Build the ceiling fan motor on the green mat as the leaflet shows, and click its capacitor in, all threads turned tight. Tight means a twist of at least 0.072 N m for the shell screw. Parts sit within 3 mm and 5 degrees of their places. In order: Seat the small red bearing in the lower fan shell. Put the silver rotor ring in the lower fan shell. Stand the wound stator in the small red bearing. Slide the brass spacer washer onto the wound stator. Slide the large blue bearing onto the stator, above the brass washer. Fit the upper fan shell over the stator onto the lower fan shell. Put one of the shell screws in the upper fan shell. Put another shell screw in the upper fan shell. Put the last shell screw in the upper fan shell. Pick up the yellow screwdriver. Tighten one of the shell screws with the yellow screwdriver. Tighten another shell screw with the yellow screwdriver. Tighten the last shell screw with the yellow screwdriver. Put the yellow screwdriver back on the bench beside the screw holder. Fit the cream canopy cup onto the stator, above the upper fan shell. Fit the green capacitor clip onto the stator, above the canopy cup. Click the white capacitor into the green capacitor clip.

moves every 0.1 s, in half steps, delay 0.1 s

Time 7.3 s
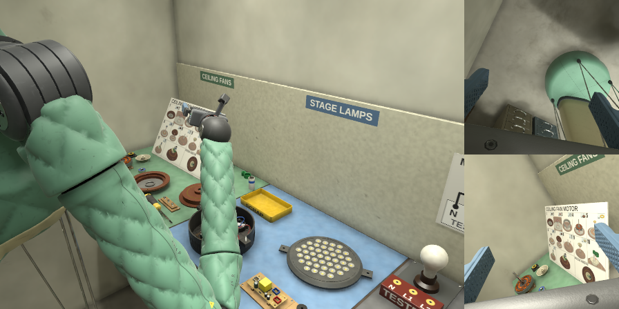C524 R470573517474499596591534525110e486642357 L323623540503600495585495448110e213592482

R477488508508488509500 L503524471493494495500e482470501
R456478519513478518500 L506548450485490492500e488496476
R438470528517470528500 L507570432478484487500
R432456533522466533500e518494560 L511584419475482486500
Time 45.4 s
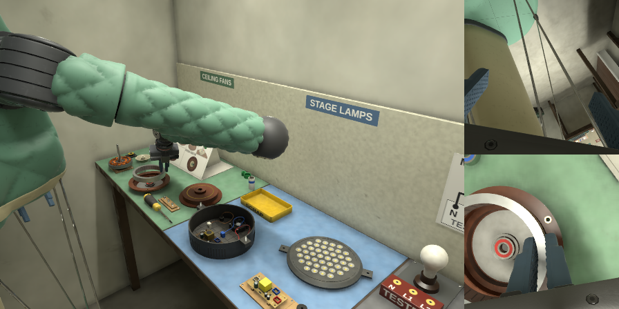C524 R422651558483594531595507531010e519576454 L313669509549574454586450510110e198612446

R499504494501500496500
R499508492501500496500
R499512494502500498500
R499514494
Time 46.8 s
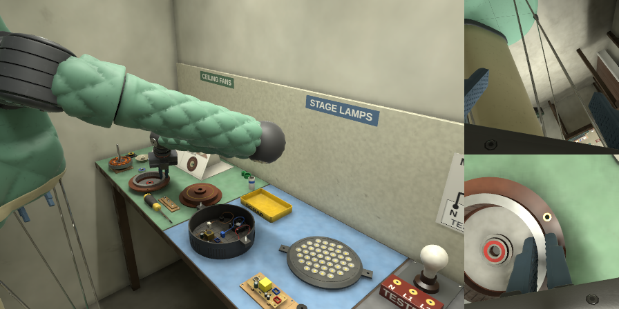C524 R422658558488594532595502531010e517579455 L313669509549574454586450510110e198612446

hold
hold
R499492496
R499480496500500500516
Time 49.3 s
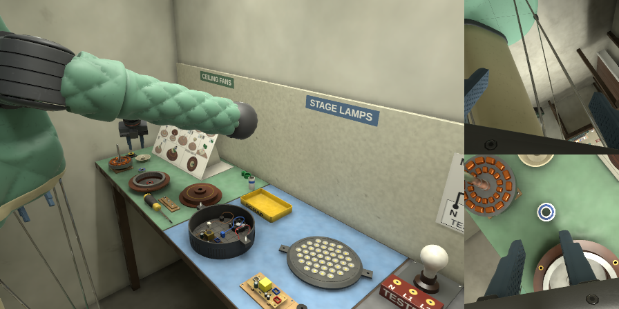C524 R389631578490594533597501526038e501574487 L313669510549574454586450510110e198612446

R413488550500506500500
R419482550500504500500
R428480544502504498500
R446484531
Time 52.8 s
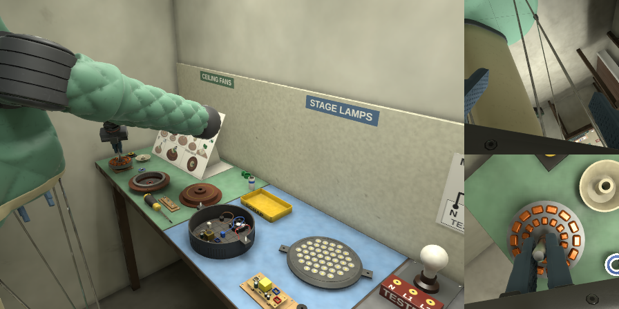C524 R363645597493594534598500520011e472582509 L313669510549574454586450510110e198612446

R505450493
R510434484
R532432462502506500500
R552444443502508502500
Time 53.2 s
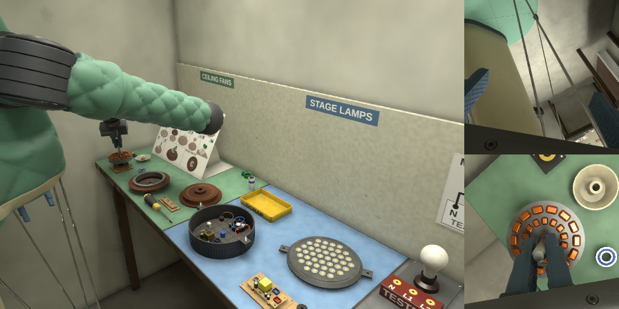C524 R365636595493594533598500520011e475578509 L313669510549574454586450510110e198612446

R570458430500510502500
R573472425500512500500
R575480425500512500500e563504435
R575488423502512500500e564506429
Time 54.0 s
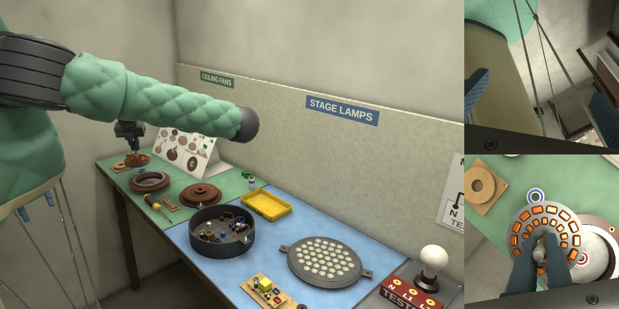C524 R395630566499594534600500503011e502576484 L313669509549574454586450510110e198612446

R564514433500510500500
R547516450500508500500
R528514471
R510510488
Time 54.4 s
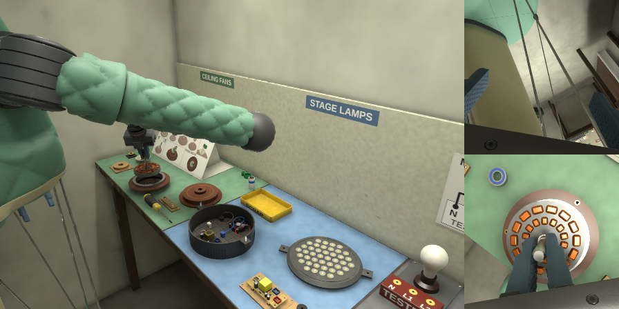C524 R407634554501594534600500497011e512576469 L313669509549574454586450510110e198612446

hold
R499496496
hold
hold
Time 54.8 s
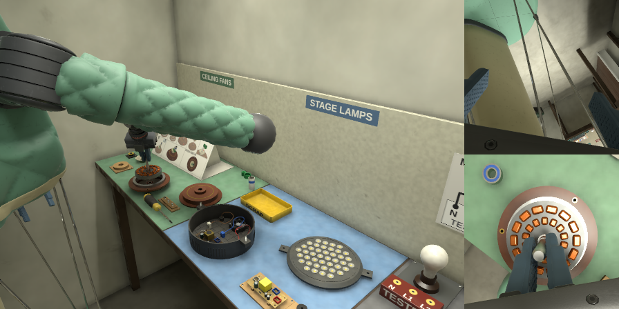C524 R407636554501594534600500497011e512577467 L313669510549574454586450510110e198612446

hold
hold
hold
R499494496
R501498496
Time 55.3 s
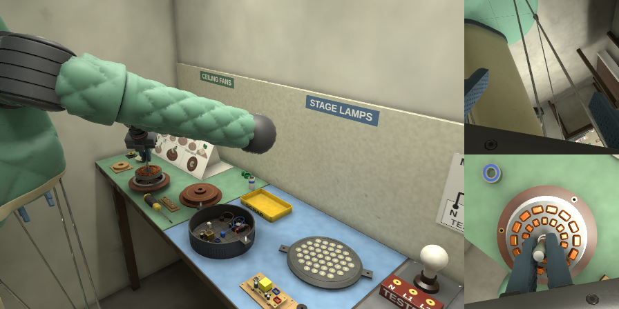C524 R408636554501594534600500497011e512577467 L313669509549574454586450510110e198612446

R501500496
R501502496
R499506496
R501512496
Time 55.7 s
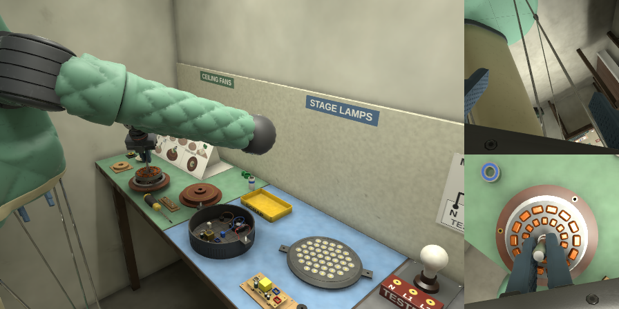C524 R408638554501594534600500497011e512578467 L313669510549574454586450510110e198612446

R501516496
R501516496
R499514496
R499508496
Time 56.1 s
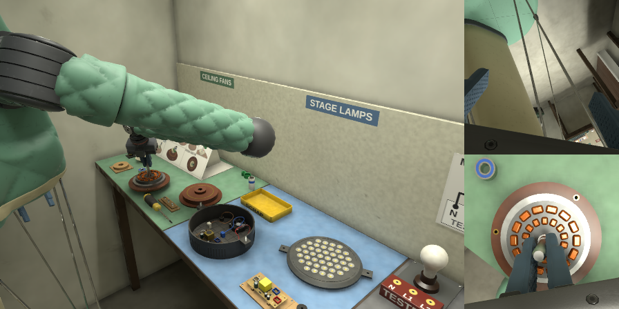C524 R408642554501594534600500497011e512580466 L313669510549574454586450510110e198612446

R501504496
hold
hold
hold
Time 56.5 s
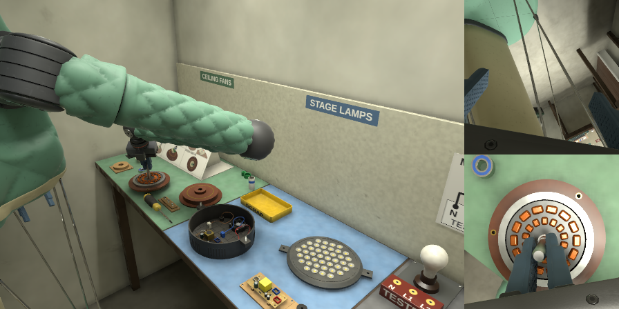C524 R407645554501594535600500497011e511581465 L313669510549574454586450510110e198612446

R502498498500500500516
hold
hold
hold
R500494498
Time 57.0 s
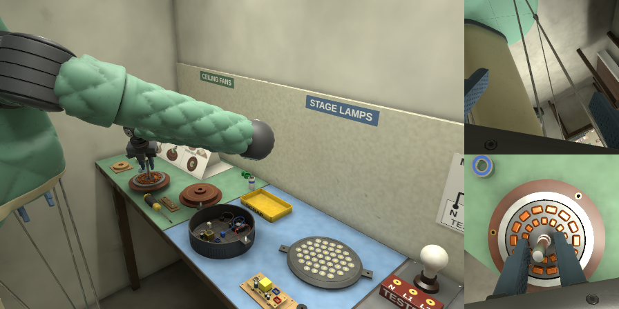C524 R408645554501594534600500497027e511581465 L313669509549574454586450510110e198612446

R499486496
R501472496500500500523
R501456496
R501444496
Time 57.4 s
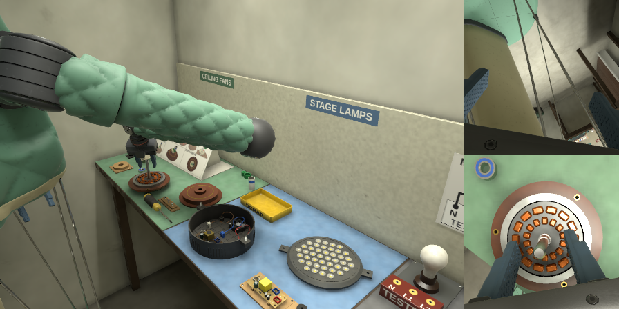C524 R408641554501594534600500497050e512580466 L313669510549574454586450510110e198612446

R499442496
R500450498
R500464498
R502478498
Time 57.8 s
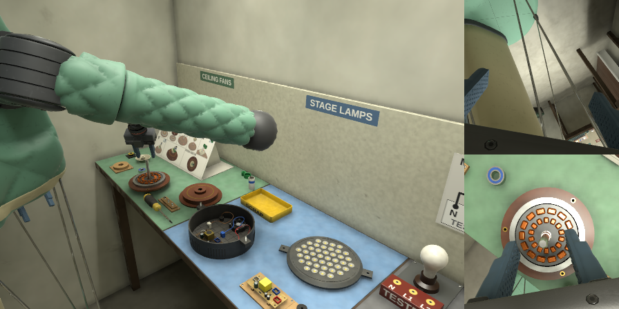C524 R407631553501594534600500497050e513575468 L313669509549574454586450510110e198612446

hold
hold
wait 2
R493500509
R484504527502498500500
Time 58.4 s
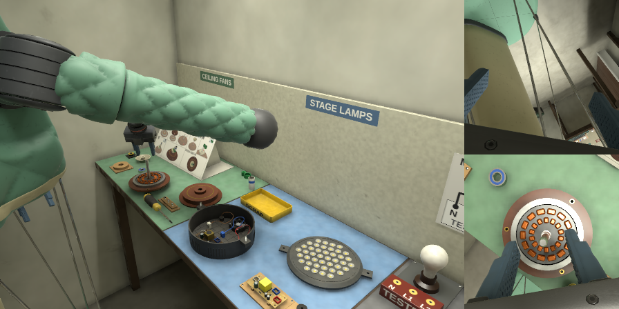C524 R408629553501594534600500497050e514574468 L313669509549574454586450510110e198612446

R472508551502496500500
R459510571500494500500
R453512587500494500500
R450514589502492500500
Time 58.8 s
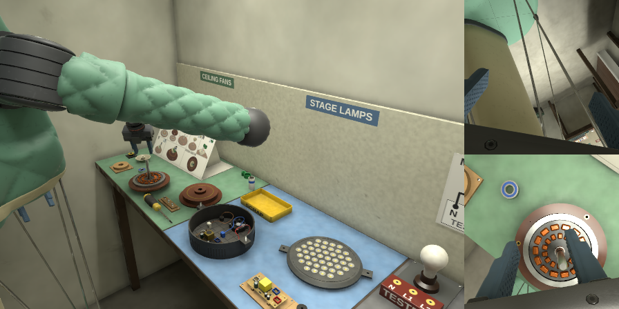C524 R402631564500594535600500499050e507575477 L313669509549574454586450510110e198612446

R450514589502492500500
R450512589502492502500
R451512589502494502500
R450514591502494500500e428512566
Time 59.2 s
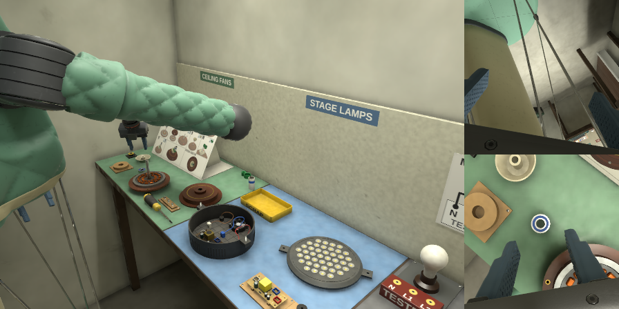C524 R391635583498594535600500505050e495576492 L313669510549574454586450510110e198612446

R450514591502492500500
R450514591502492500500
R450512593502492500500
R450512591502494500500
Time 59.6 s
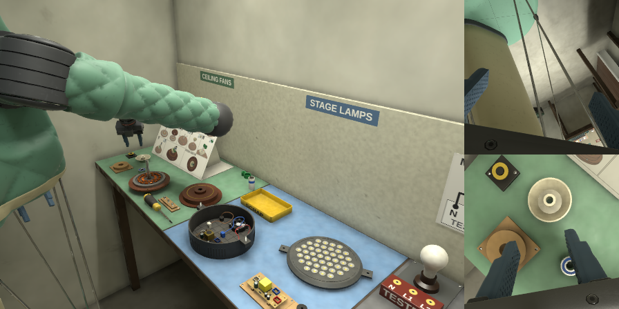C524 R380639603496594535600500510050e480578505 L313669510549574454586450510110e198612446

R451516587502494502500
R454522582502494502500
R466534564502494500500
R477546544
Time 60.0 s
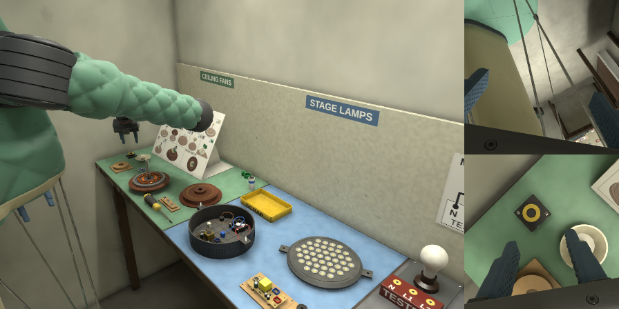C524 R369643622495594535599500515050e464578517 L313669510549574454586450510110e198612446

R491544520
R497534505
R502516498
R501502496
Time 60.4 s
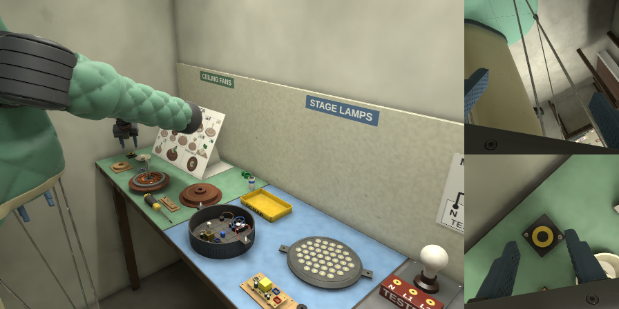C524 R366653629494594535599500516050e456581519 L313669510549574454586450510110e198612446

hold
hold
R500502500
R500506500
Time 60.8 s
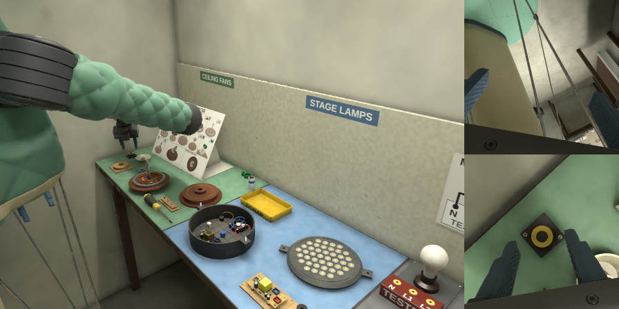C524 R366653629494593535599500516050e456581519 L313669509549574454586450510110e198612446

R498514500
R498520502
R499524504
R499522504
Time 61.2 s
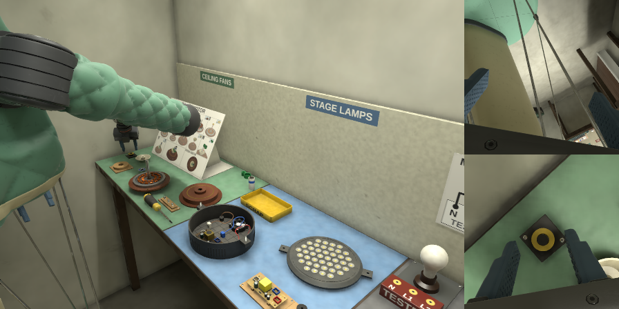C524 R365657630494593535599500516050e454583519 L313669510549574454586450510110e198612446

R498516502
R500510500
R502502498
hold
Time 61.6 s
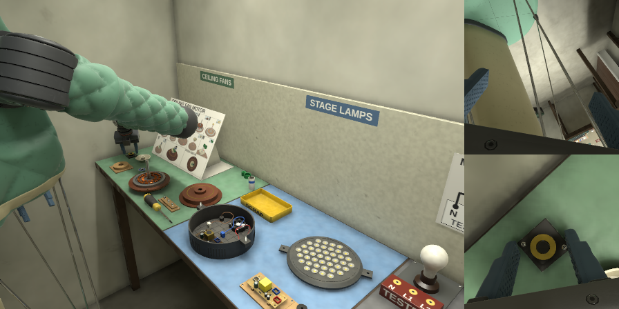C524 R365661631494593535599500516050e452585519 L313669510549574454586450510110e198612446

R502496498500498500460
R500496498500498500460
R500496498500500500460
R501496496500500500467
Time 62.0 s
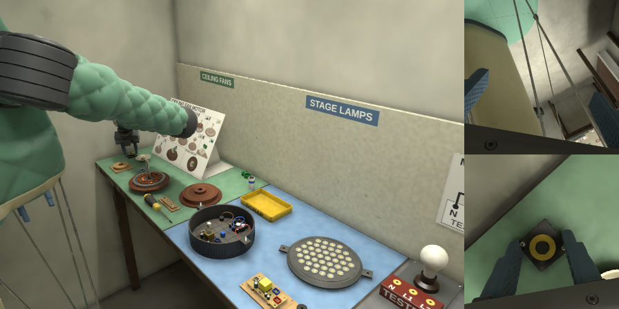C524 R365661631494593535599500517033e452585519 L313669509549574454586450510110e198612446

hold
R502498498
hold
hold
R499488496
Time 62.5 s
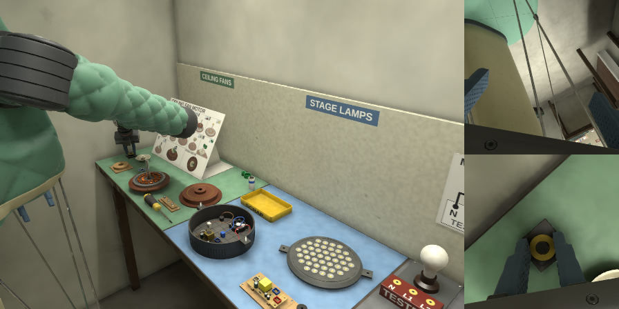C524 R365661631494593535599500517026e452585519 L313669509549574454586450510110e198612446

R501476494
R509454482500502500500
R519434467
R527418451500504502500
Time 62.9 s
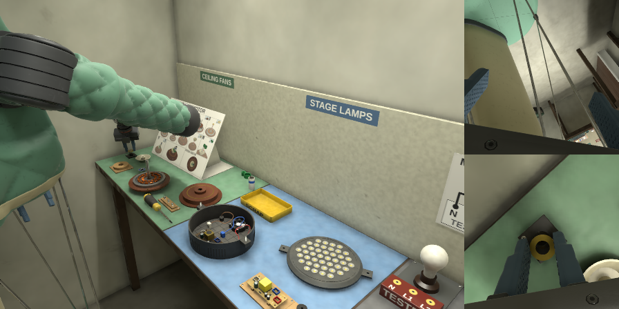C524 R366655629494593535599500516026e454583519 L313669510549574454586450510110e198612446

R531410442500504502500
R533412438500504500500
R533416438498504498500
R534424434498506500500
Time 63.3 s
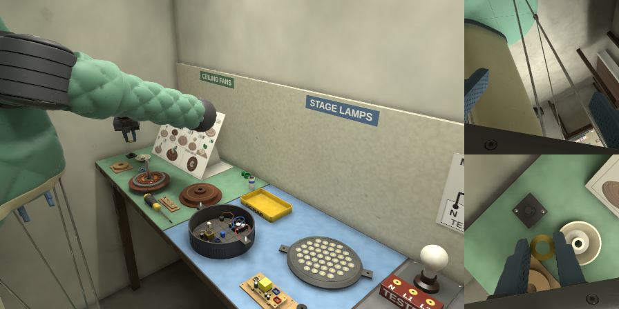C524 R373638617495593536599500514026e468577514 L313669509549574454586450510110e198612446

R537438427500506500500
R542456420500506500500
R547470413498506500500
R550486407498506500500
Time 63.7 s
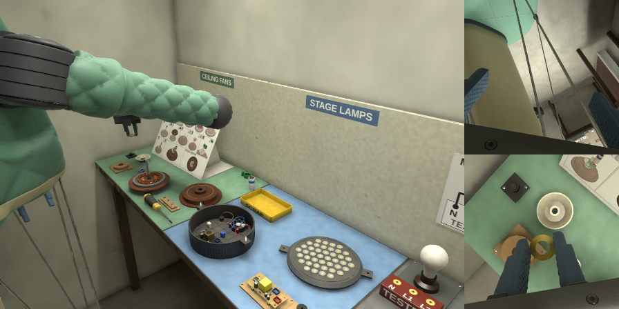C524 R381626602496593536600500509026e482572507 L313669509549574454586450510110e198612446

R553494402500508500500
R553500402500508500500
R551500403498508500500
R551500401498508500500
